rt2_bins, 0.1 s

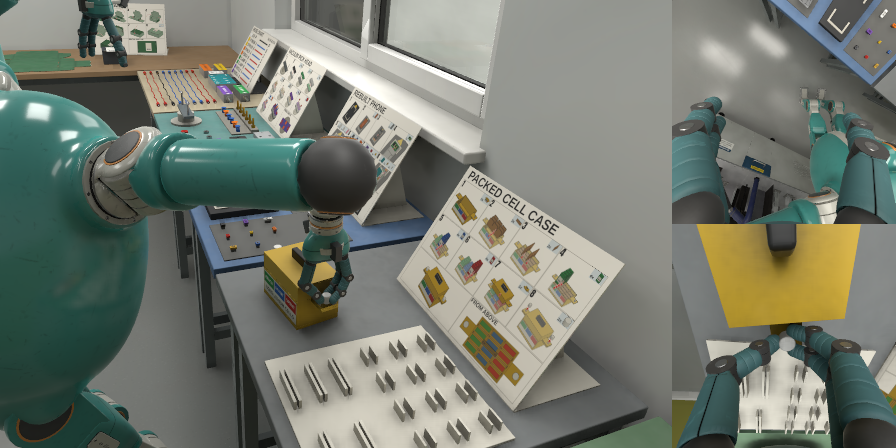R 321 -373 80, 3 -1 -100, 93 -37 3, 5, tips 0 -11 144, 12 11 145, -12 10 145. L 370 356 405, 0 -1 -100, 0 -100 1, 126, tips 0 75 145, 12 -74 147, -12 -74 147. Base. Camera -379 -905 696, 71 53 -46, 61 -79 5

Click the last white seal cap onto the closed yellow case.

0 128 128 128 128 128 128 255 128 122 130 128 133 130 128 133 130 128 128 128 128 128 128 0 128 128 128 128 128 128 128 128 128 128 128 128
